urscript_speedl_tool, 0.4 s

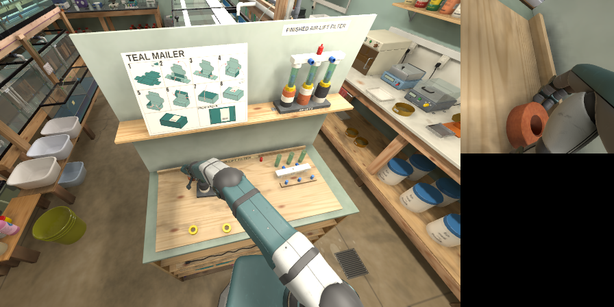R -227 898 595, 15 97 21, -81 0 58, 69, tips 16 5 124, 21 89 126, 4 89 125. Base. Head 14 49. Camera 1808, 0 76 65, 100 0 0

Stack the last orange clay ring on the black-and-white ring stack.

speedl(in_tool([0.000, 0.000, 0.000, 0.00, 0.00, 0.00]), a=5)
rq_move(132)
set_thumb([0.000, 0.031, 0.000])
set_index([0.000, -0.028, 0.000])
set_middle([0.001, -0.031, 0.000])
set_base([0.000, 0.000, 0.000])
set_head([0.00, 0.00])
